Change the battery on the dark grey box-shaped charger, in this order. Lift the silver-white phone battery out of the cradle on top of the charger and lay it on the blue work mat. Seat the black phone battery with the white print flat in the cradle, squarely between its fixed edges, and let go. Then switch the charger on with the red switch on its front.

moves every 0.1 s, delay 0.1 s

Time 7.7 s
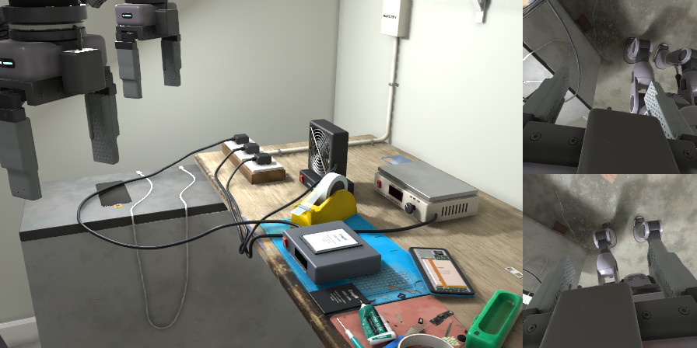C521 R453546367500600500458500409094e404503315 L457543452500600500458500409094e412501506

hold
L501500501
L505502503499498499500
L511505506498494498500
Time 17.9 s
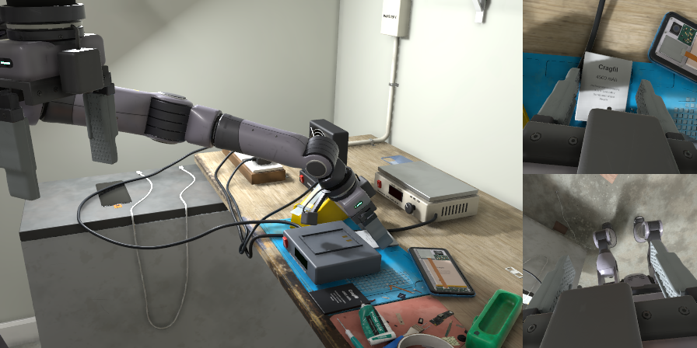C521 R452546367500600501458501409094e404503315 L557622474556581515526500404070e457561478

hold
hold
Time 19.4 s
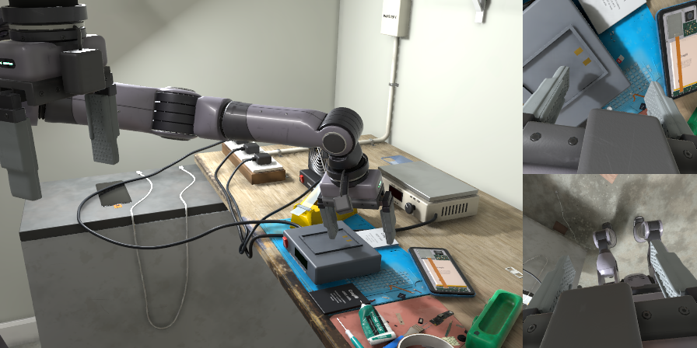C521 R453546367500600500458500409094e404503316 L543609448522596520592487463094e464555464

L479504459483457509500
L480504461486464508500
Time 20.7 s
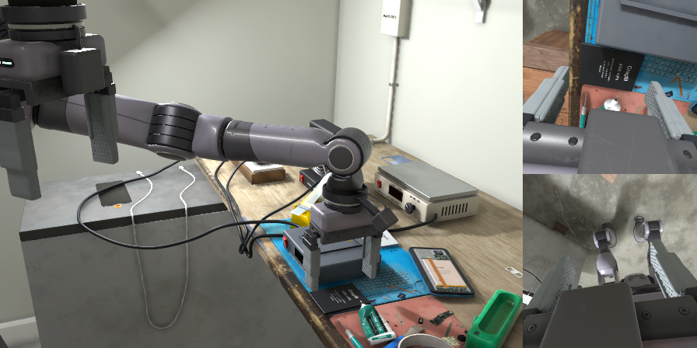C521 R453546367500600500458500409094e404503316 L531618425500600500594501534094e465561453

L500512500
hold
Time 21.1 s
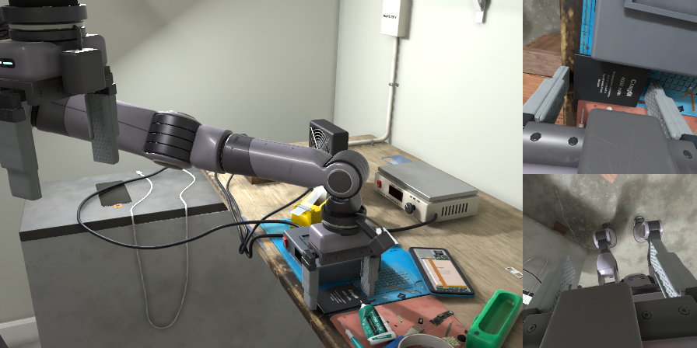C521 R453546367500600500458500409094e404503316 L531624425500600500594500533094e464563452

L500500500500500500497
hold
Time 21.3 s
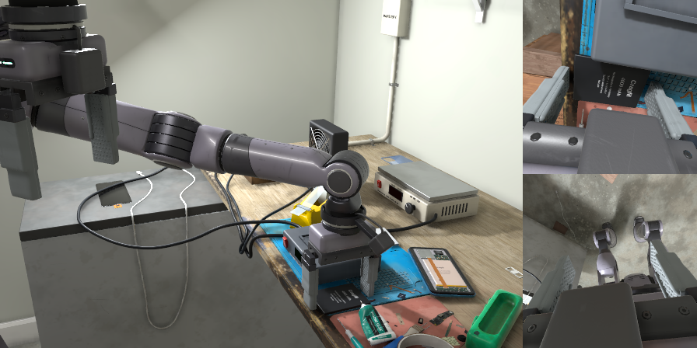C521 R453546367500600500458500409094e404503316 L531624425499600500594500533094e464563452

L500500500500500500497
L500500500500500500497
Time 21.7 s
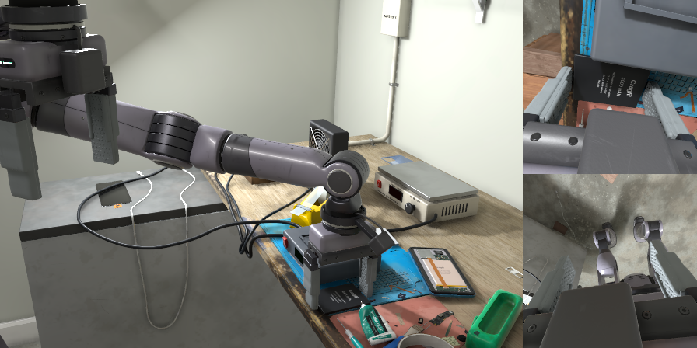C521 R453546367500600500458500409094e404503316 L531624425500600500594500533088e464563452

L500500500500500500497
L500500500500500500497
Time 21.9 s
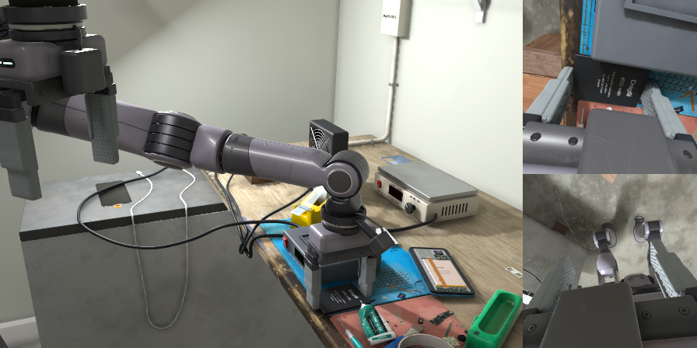C521 R453546367500600500458500409094e404503316 L531624425500600500594500533085e464563452

L500500500500500500497
L500500500500500500497
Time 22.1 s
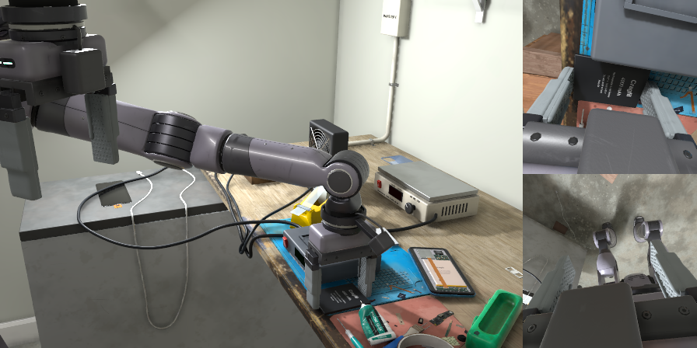C521 R453546367500600500458500409094e404503316 L531624425500600500594500533083e464563452

L500500500500500500497
L500500500500500500497
L500500500500500500497
L500500500500500500497
L500500500500500500497
L500500500500500500497
L500497500500500500497
L500486500500500500497e501493507
L500472502500500500497
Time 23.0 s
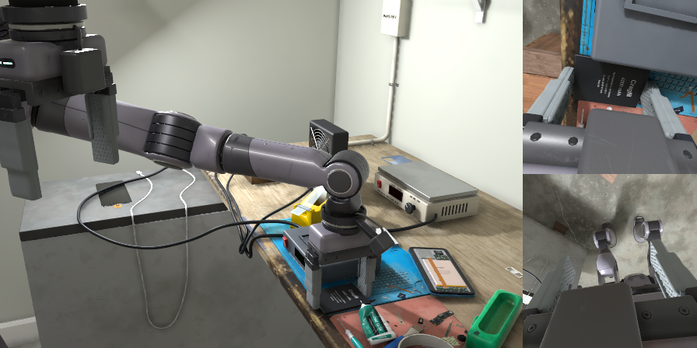C521 R453546367500600500458500409094e404503316 L531624425499600500594500533083e464563452

L499461508500500500497
L499460516499500500497
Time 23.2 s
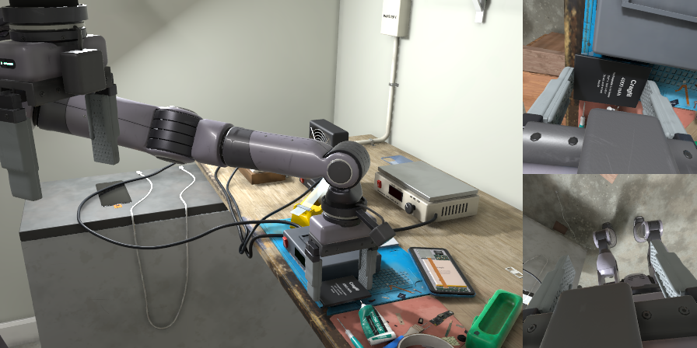C521 R453546367500600500458500409094e404503316 L531619426500600500594500533083e465561454

L500474531500500500497
L502491544500499500497
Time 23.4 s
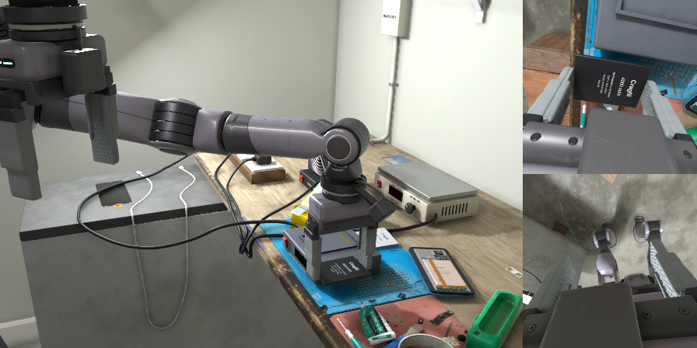C521 R453546367500600500458500409094e404503316 L531610429500600500594500533083e465558458

L503502551500499500497
L503504550500500500497
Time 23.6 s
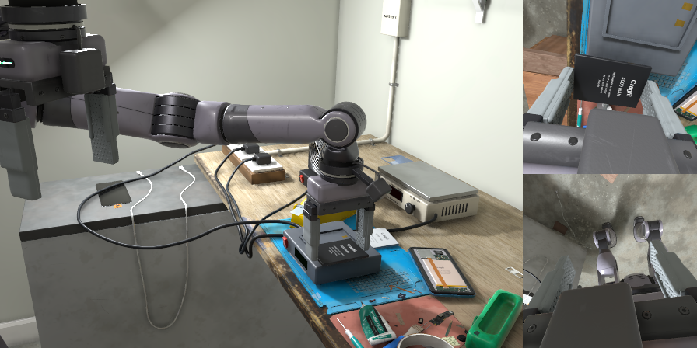C521 R453546367500600500458500409094e404503316 L531608437500600500594500534083e464558464

L502504543500500500497
L502503534500500500497
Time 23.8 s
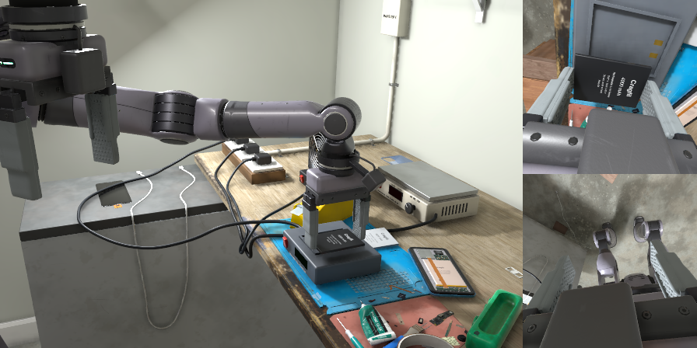C521 R453546367500600500458500409094e404503316 L532609450500600500594500534083e461557471

L501502520
hold
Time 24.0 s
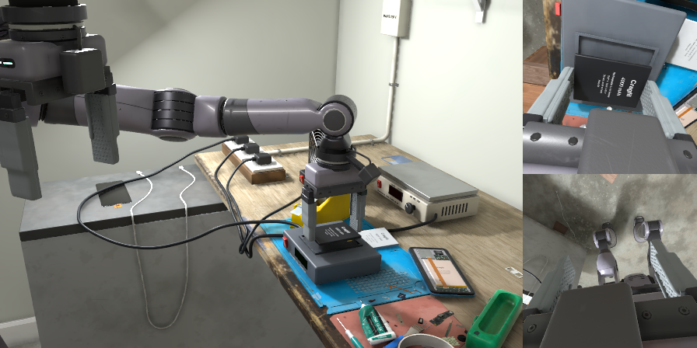C521 R453546367500600500458500409094e404503316 L532610456500600499594500534083e461557472

hold
hold
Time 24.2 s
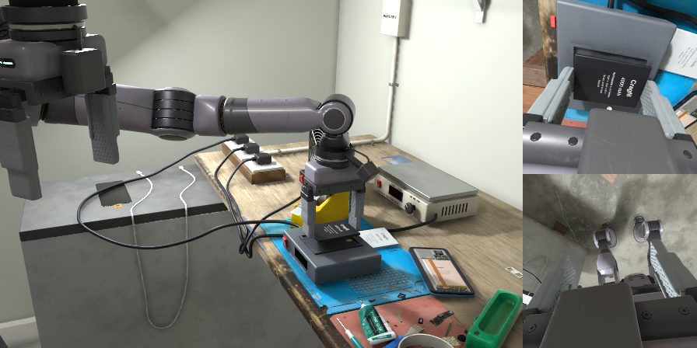C521 R453546367500600500458500409094e404503316 L532610457500600500594500534083e461557473

hold
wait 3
L500505498
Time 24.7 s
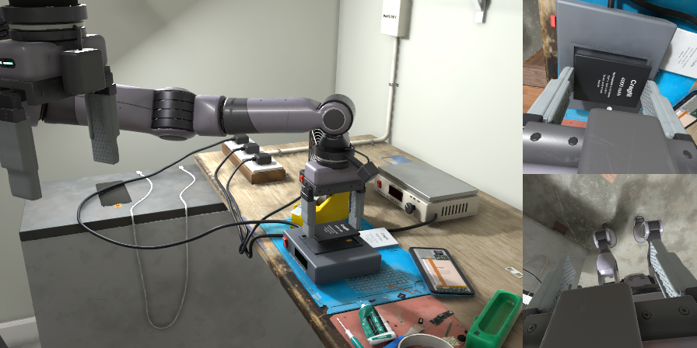C521 R453546367500600500458500409094e404503316 L532610457500600500594500534083e461557473

L499510497
L498511498
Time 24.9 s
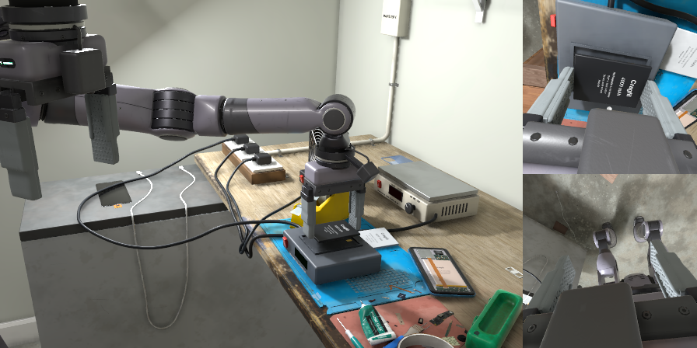C521 R453546367500600500458500409094e404503316 L532610457500600500594500534083e461558472

L499507500
L500504500
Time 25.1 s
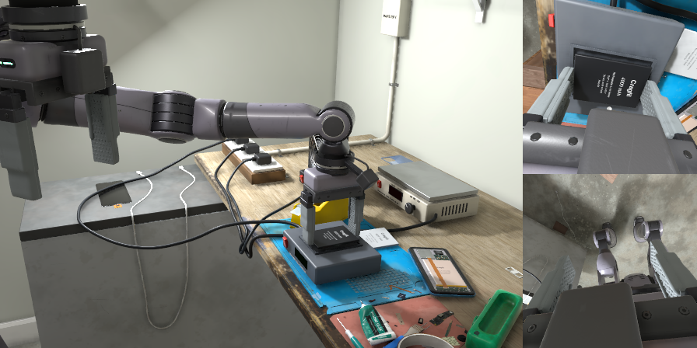C521 R453546367500600500458500409094e404503316 L531613456500600500594500534083e461559472

hold
L500500500500501500497
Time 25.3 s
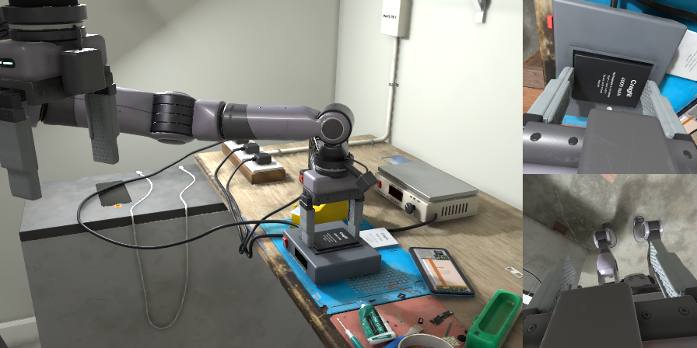C521 R453546367500600500458500409094e404503316 L531614456500600500594500534083e460559472

L500500500500501500497
hold
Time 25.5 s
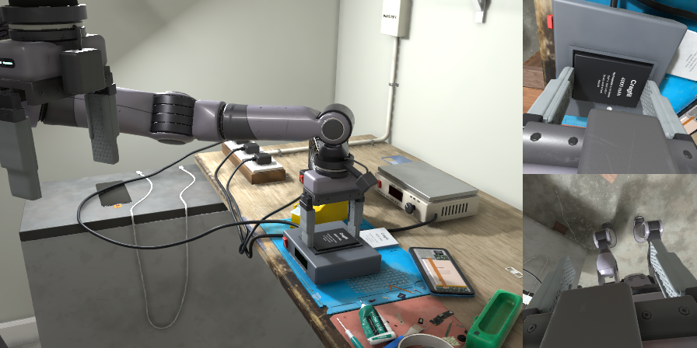C521 R453546367500600500458500409094e404503316 L531614456500600500594500534083e461559472

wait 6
L500500501
hold
hold
hold
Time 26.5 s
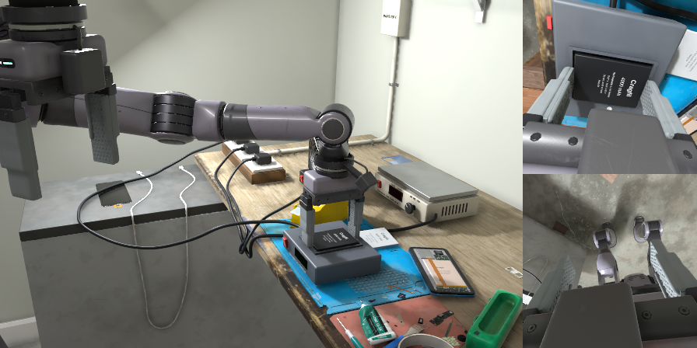C521 R453546367500600500458500409094e403503316 L531614456500600500594501533083e461559472

L500501500500500500510
L500501500500500500507
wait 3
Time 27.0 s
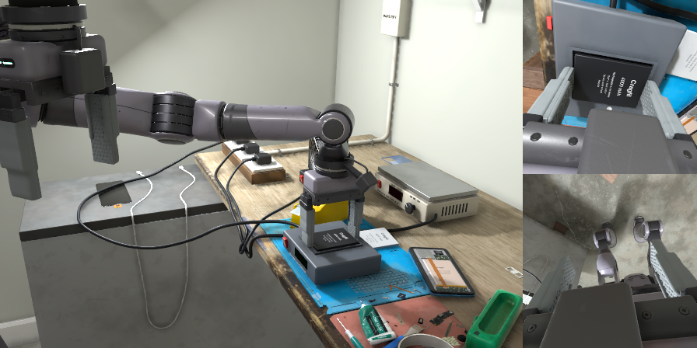C521 R453546367500600500458500409094e404503316 L531614457500600500594501533092e461559472

hold
hold
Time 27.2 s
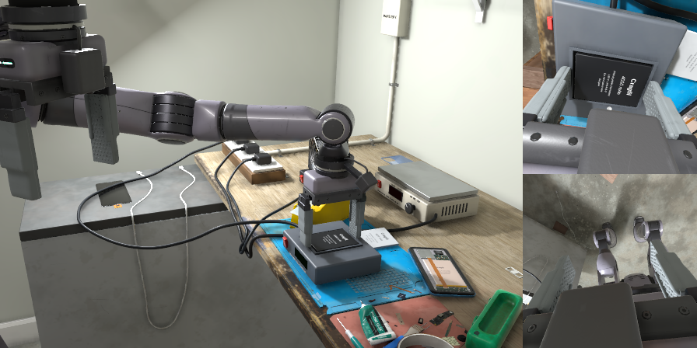C521 R453546367500600500458500409094e404503316 L531614456499600500594501533090e461559472

hold
L497491503
L492484507501500499500e493494520
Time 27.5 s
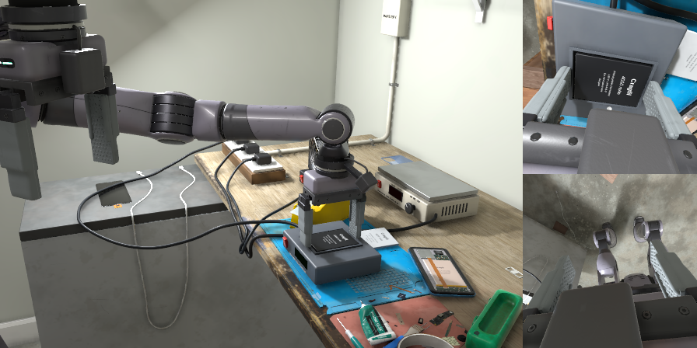C521 R453546367500600500458500409094e404503316 L531614457499600500594501533090e461559472

L484487515501500496500
L476497520502500494500
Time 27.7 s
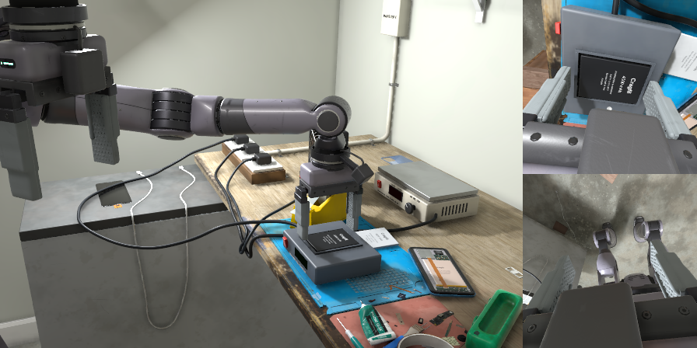C521 R453546367500600500458500409094e404503316 L529610458501600501594499533090e459558475

L474503522502500494500
L478503518501500495500
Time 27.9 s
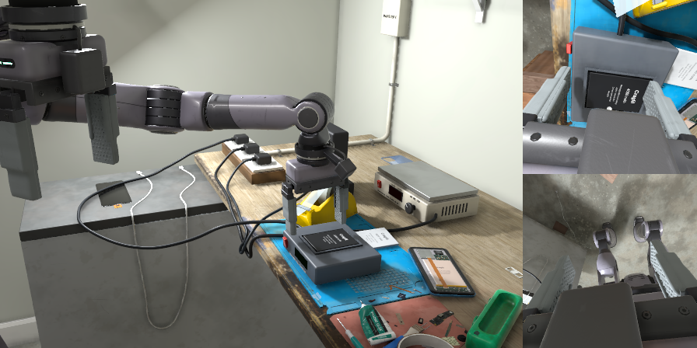C521 R453546367500600500458500409094e403503316 L524610463506600502594494533090e454558485

L487501510
L495500503
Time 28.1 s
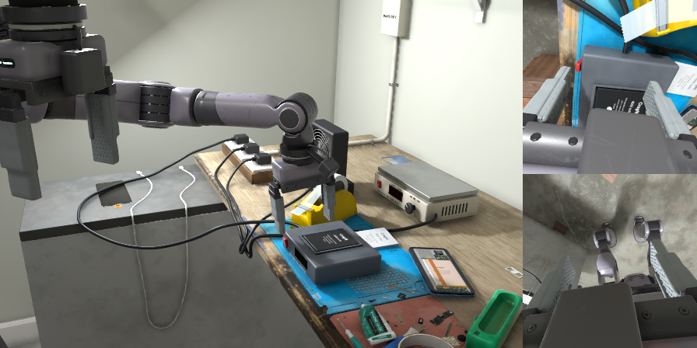C521 R453546367500600500458500409094e404503316 L519611467509600503594490533090e448558493

L500500499500500500500
hold
L500500500
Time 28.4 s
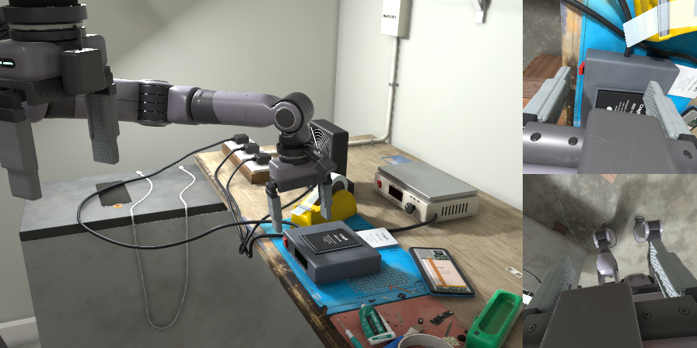C521 R453546367500600500458500409094e404503316 L519611467509600503594490533090e447557494

L500502500
L500509500
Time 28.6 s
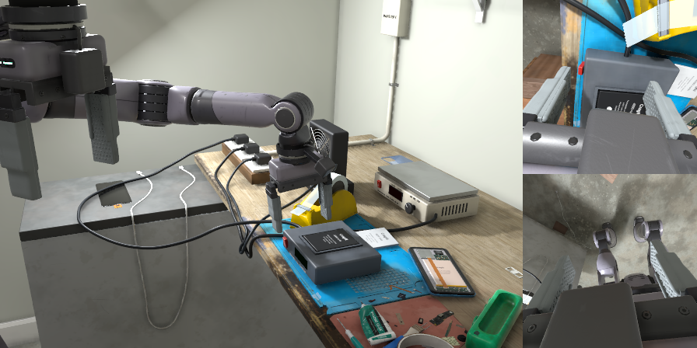C521 R453546367500600500458500409094e404503316 L519611467509600503594490533090e447557494

L501515500
L501516500
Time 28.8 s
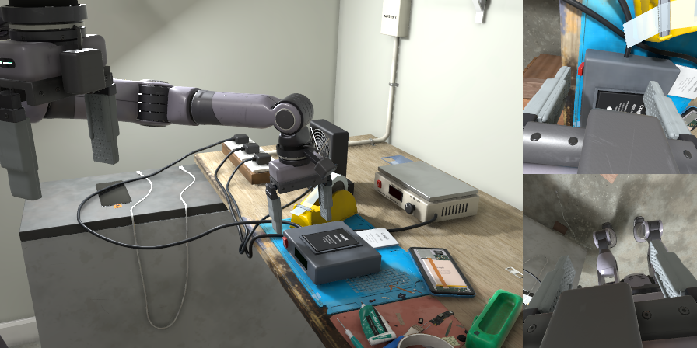C521 R453546367500600500458500409094e404503316 L519612467509600503594490533090e447558494

L501513501
L500507501
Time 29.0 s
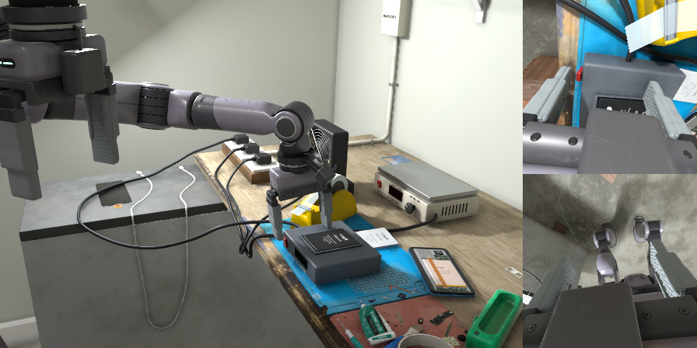C521 R453546367500600500458500409094e404503316 L519615467509600503594490533090e447559494

hold
hold
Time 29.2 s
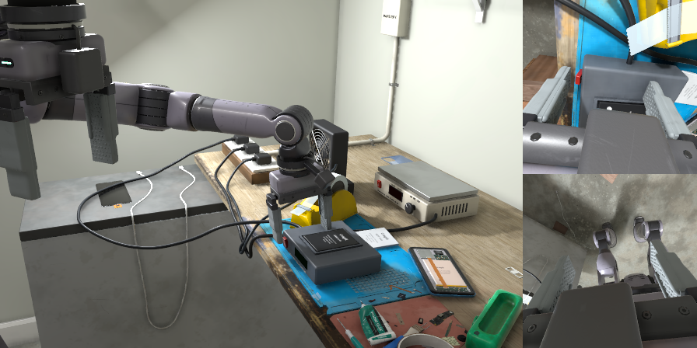C521 R452546367500600500458501409094e403503316 L519616467510599503594490533090e447559494

L500504501500500501485
hold
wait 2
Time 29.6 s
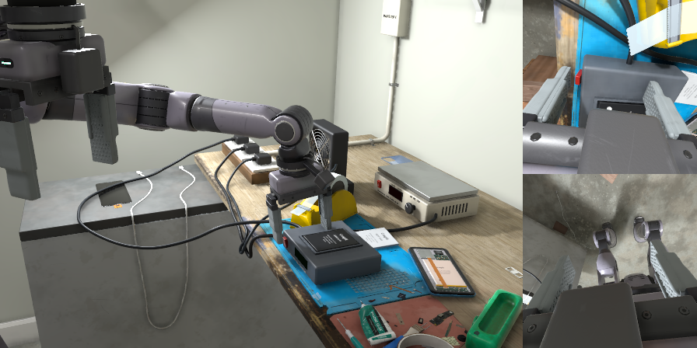C521 R453546367500600501458501409094e404503316 L519616467510599503594489533090e447559494

hold
L499504500
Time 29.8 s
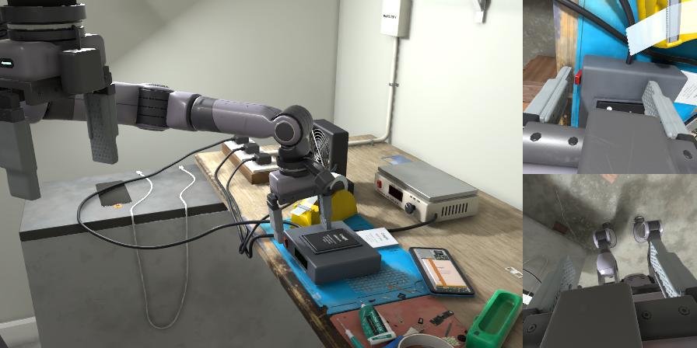C521 R453546367500600500458500409094e404503316 L519616467510599503594489533077e447559494

hold
hold
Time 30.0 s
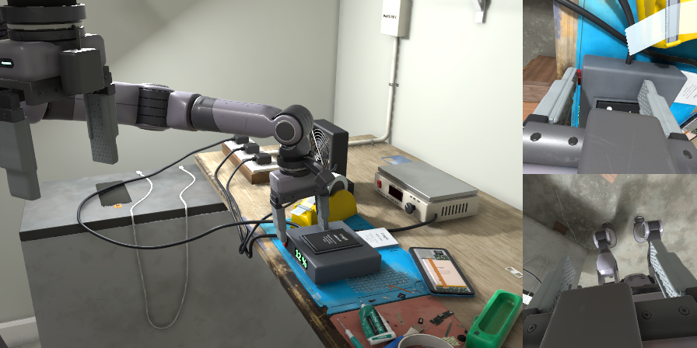C521 R453546367500600500458500409094e404503316 L519616467510599503594489533076e447559494

L498489499500500501518
L495474497
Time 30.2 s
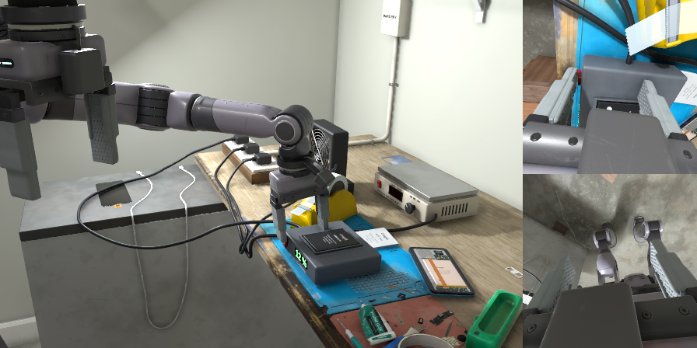C521 R453546367500600500458500409094e403503316 L519616467510599504594490533076e447559494

L487462490
L476462482
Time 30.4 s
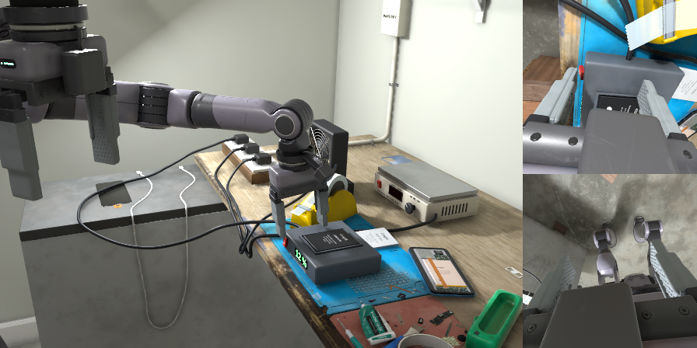C521 R453546367500600500458500409094e404503316 L519612466510599504594490533081e447558494

L471467478
L472473479500500501500
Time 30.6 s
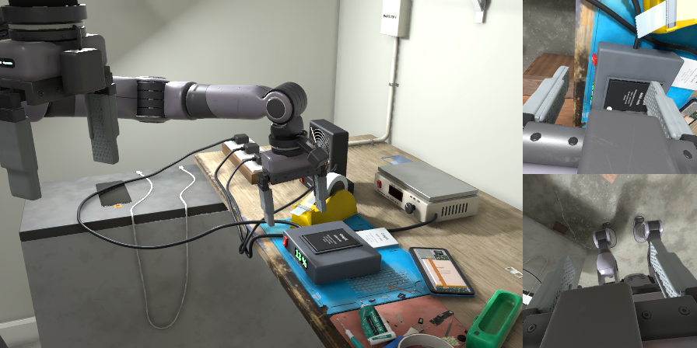C521 R453546367500600500458500409094e404503316 L514603463510599504594490533094e446555496

L481485486
L492494495
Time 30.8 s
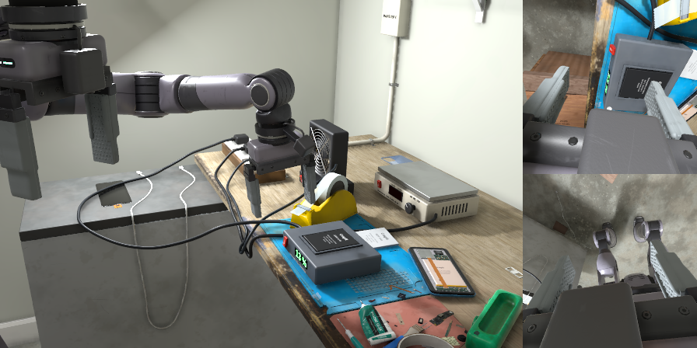C521 R453546367500600500458500409094e404503316 L509598458510599504594490533094e444554498

hold
hold
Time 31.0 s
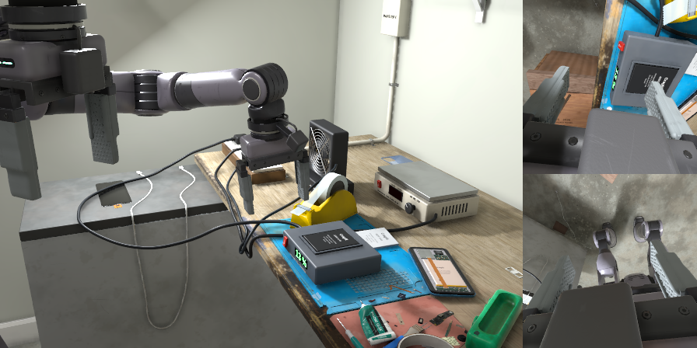C521 R453546367500600500458500409094e404503316 L507596457509599504594490533094e444553498

hold
hold
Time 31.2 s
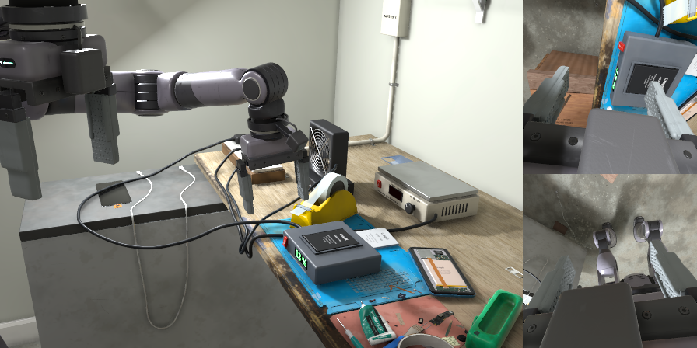C521 R453546367500600500458500409094e404503316 L507596457509600504594490533094e444553499

hold
hold
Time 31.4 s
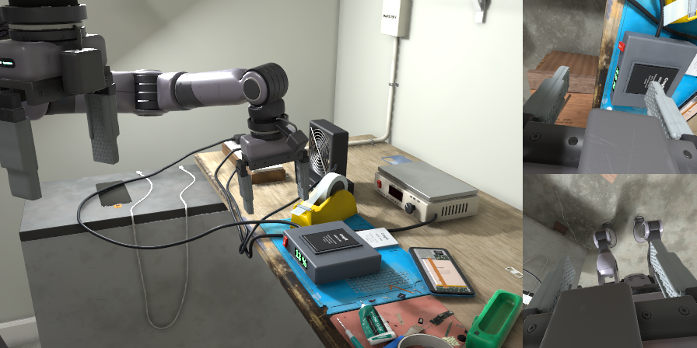C521 R453546367500600500458500409094e404503316 L507596457509600504594490533094e444553498

hold
hold
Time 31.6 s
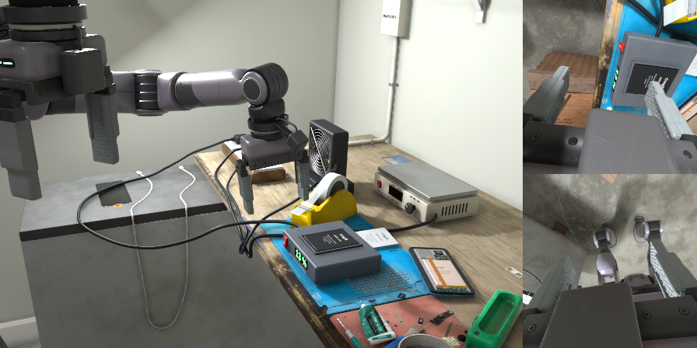C521 R453546367500600500458500409094e404503316 L507596457509600504594490533094e444553498

hold
hold
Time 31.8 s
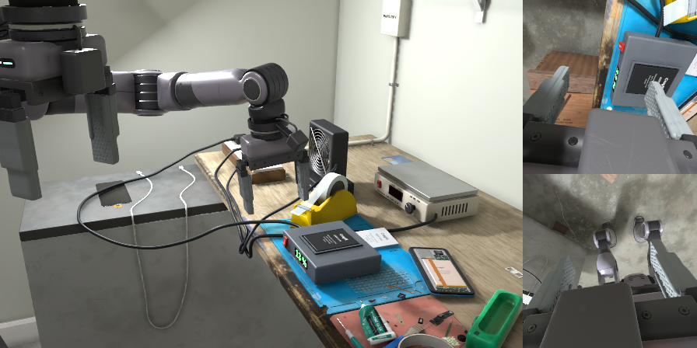C521 R453546367500600500458500409094e403503316 L507596457509600504594490533094e444553498

hold
hold
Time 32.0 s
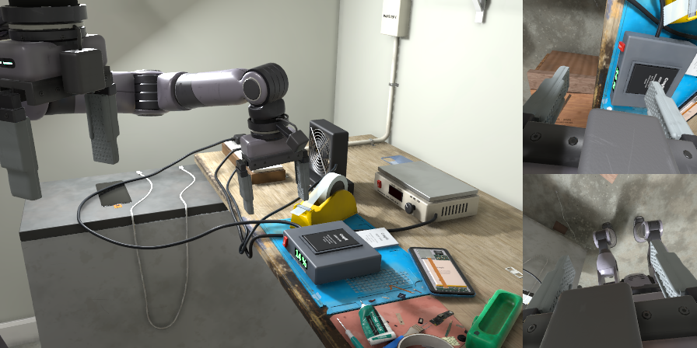C521 R453546367500600500458500409094e403503316 L507596457509600504594490533094e444553498

hold
hold
